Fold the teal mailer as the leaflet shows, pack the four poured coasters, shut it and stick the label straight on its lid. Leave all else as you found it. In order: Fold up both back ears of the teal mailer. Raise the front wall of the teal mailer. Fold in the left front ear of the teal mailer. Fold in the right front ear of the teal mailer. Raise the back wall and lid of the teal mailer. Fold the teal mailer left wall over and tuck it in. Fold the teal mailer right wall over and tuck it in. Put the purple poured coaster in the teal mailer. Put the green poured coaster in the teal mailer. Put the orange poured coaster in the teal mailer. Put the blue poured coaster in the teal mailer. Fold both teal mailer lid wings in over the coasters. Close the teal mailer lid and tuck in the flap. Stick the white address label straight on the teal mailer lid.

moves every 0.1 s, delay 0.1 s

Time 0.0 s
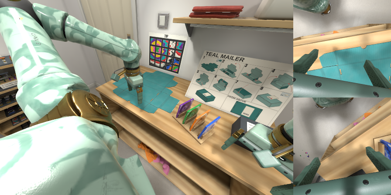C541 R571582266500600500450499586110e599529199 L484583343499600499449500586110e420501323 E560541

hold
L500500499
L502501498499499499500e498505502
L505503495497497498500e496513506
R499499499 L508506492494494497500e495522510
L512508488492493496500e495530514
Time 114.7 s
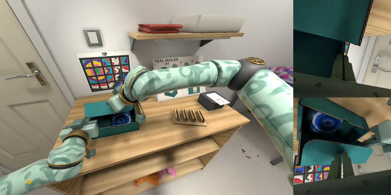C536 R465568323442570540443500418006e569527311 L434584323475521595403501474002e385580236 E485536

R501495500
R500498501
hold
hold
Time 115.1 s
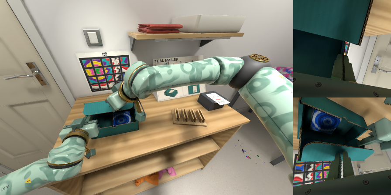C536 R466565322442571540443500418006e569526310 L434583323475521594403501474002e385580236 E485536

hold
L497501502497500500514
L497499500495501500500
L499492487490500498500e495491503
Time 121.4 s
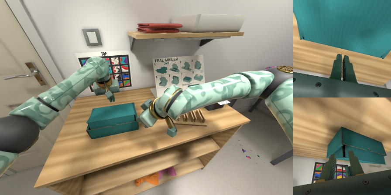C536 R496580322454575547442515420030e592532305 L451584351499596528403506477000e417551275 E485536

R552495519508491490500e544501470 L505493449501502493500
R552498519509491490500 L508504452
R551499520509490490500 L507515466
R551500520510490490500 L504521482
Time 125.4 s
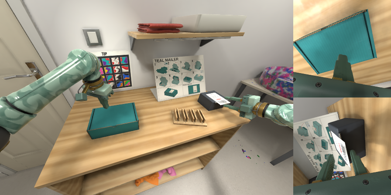C536 R616589360457534584510594467025e635563242 L451579332504599512406499535000e408549271 E485536

hold
hold
R501496499497500499500
R501490498494500498500
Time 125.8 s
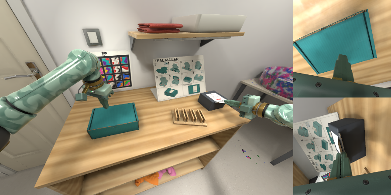C536 R616589360457534584510594467000e636563242 L451579332504599512406499535000e408549271 E485536

R502480496490500497500
R499471494488499496500 L500499499500501500500
R481470497489500497500 L499498502500508500500
R464472500492500498500 L499496506501514499500
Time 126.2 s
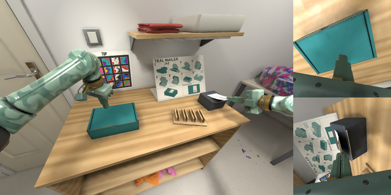C536 R616581358458546578514588455000e637554243 L451579332504599512407499536000e408549271 E485536

R454475502494500498500 L499495507501517499500e507506503
R452477501494500498500 L499495506501518499500
R451485499496501499500 L500495506501519499500
R448494497 L500494507501519499500
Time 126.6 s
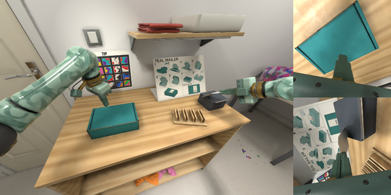C536 R599571359460556573517583446000e637547248 L451577335508599511417500556000e411551272 E485536

R448499496500501501500 L499495506501518499500
R447499496500502501500 L500495506502518499500
R447499496 L499495506502517499500
R446499496500501500500 L499495506501518499500
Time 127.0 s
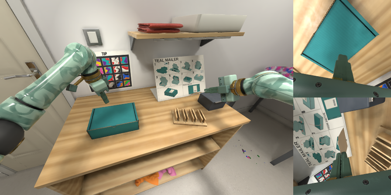C536 R577569357462557573516582445000e636544256 L451575338513599510436501577000e414551274 E485536

R447500493 L500495506501518499500
R449500490e488489531 L499495506501518499500
R449499488e484487532 L499494506501518499500
R449498487e480486534 L499495506501516500500
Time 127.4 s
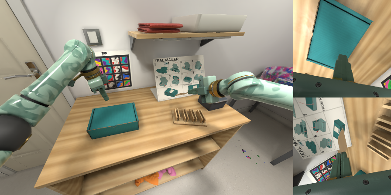C536 R554570354463557573515582444000e631540268 L451573341517598507459501591000e418549275 E485536

R449500486500501501500e476487536 L500497503501510500500
R449500486 L500498501
R448500486500500500500
R448499486
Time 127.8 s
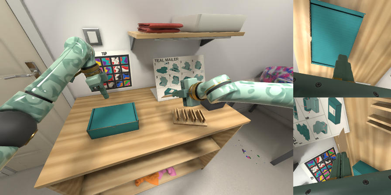C536 R532569349463556574514582445000e620534284 L450572343518598505474500597000e421547277 E485536

R448499486
R449500486e452487533
R449499487e449487529
R449499487501500500500e445488525
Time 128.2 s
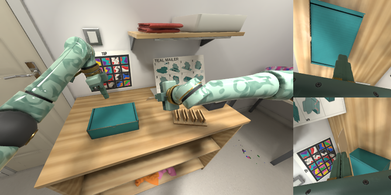C536 R509569343463557574515582445000e602529299 L450572343518598505474500597000e421547277 E485536

R449500486502500501500e445492521
R449501486503500501500e444496517
R449501486504499501500e444499513
R449501486504499501500e443500508 L500499499
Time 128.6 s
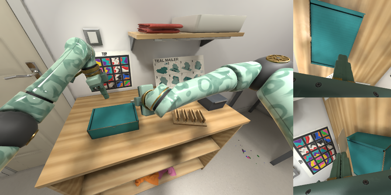C536 R487570337463554575514583447000e577525309 L450572343518598505474500597000e422548277 E485536

R449501487504500501500e444501504
R453500487504500501500e449502500
R471500491e467502498
R490499496
